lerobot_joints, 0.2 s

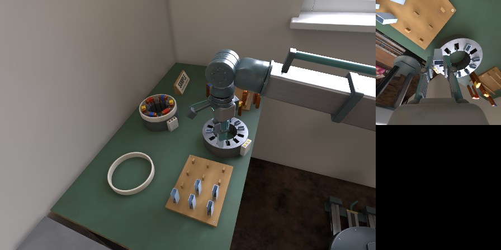R joints -1 98 135 135 0 -97 -43, 774 7 140, 0 0 -100, 69 -73 0, 20. Torso joints 581. Base. Camera 664 434 620, 33 -63 -70, -92 -38 -9
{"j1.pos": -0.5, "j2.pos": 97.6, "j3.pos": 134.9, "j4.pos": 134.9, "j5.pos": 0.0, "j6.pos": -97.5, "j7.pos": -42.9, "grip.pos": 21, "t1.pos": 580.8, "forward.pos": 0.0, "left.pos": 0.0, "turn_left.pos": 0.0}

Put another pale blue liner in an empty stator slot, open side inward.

{"j1.pos": 1.9, "j2.pos": 97.6, "j3.pos": 127.1, "j4.pos": 127.1, "j5.pos": 0.0, "j6.pos": -97.4, "j7.pos": -28.8, "grip.pos": 15, "t1.pos": 580.7, "forward.pos": 0.0, "left.pos": 0.1, "turn_left.pos": 0.0}
